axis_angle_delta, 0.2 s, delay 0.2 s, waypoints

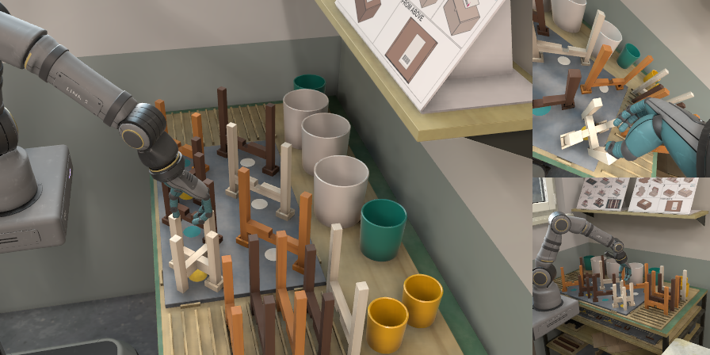R 430 -199 197, -24 10 -96, 94 -24 -26, 25, tips 12 21 105, 20 59 106, 6 59 106. Base. Camera 412 -1085 929, 16 79 -59, 98 -20 -1

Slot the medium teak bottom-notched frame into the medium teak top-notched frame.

position: 1.7 -4.8 2.7; rotation: 0.47 -0.77 0.43 7.7; gripper: 2.4; thumb: -0.1 0.0 0.0; index: 0.0 -0.1 0.0; middle: 0.0 -0.1 0.0
base: 0.0 0.0 0.0
